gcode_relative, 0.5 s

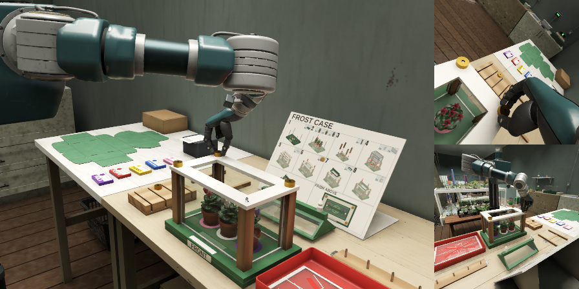R 535 -47 213, 0 0 -100, -29 96 0, 17, tips 15 31 124, 24 62 125, 6 64 125, -10 43 56, -22 41 51. Base. Camera -139 -849 565, 61 73 -30, 77 -64 1

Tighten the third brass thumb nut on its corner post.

G91 G1 X-0.7 Y1.3 Z0.9 A-0.1 B0.0 C44.4 S24.7
M100 (thumb) -2.1 -14.1 2.8
M100 (index) 0.8 8.7 1.5
M100 (middle) 0.0 9.4 2.1
